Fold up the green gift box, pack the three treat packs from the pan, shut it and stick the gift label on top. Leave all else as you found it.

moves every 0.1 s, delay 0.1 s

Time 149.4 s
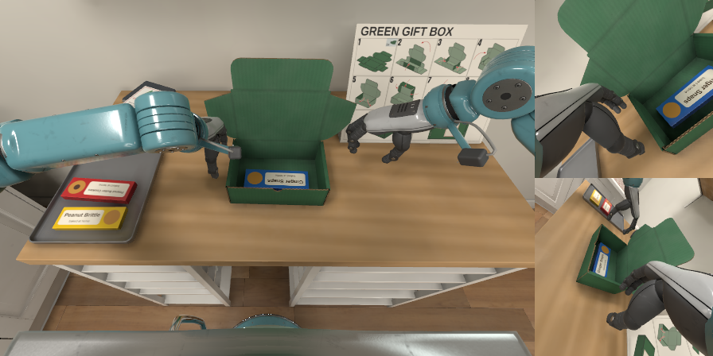C554 R556591331507599513412500548050t516514624i521579625m504579625e623567268 L472601336500600502494502400072t515497624i521410625m504409625e402559293 E500554

L434501495499501500500e450487452
L434501496e457484450
L434501496e463483448
L434501496500501500500e469482447
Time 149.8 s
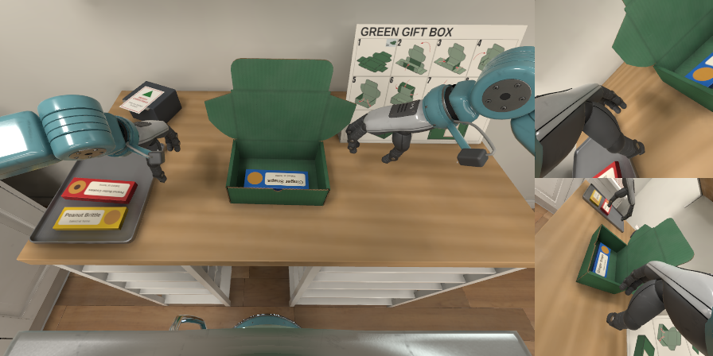C554 R556591331507599513412500548050t516514624i521579625m504579625e623567268 L440602334500600502493502400072t515497624i521410625m504409625e377551268 E500554

L434502496e476480450
L435502497500501500500
L438504496
L446509497
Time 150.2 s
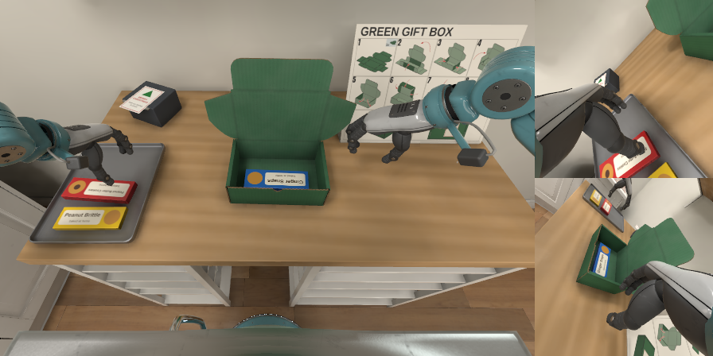C554 R556591331507599513412500548050t516514624i521579625m504579625e623567268 L413603333501600502491502400072t515497624i521410625m504409625e369543248 E500554

L456516498500500501500
L469525498
L481531499
L491524499
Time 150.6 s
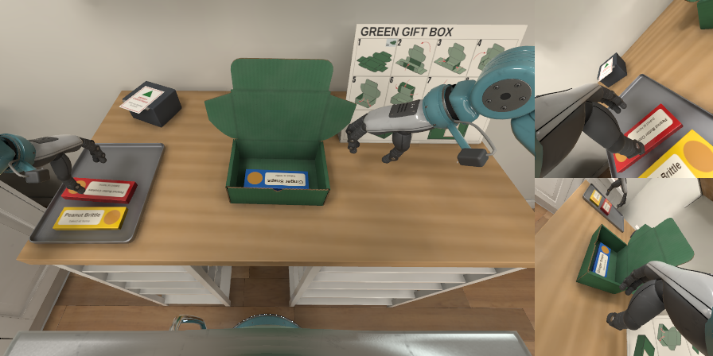C554 R556591331507599513412500548050t516514624i521579625m504579625e623567269 L398613332500600501491501400072t515497624i521410625m504409625e368543244 E500554

L497510500500501500500
hold
L501500500500500500500
hold
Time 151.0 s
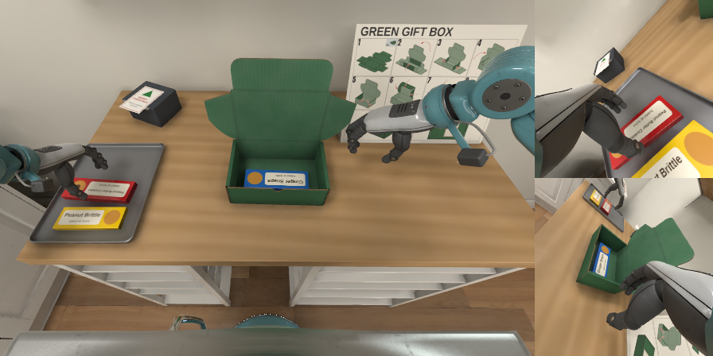C554 R556591331507599513412500548050t516514624i521579625m504579625e623567269 L398615332500600502490502400072t515497624i521410625m504409625e368543244 E500554

hold
L500510499t500499500m500501500
L500519499500499500500
L499523499
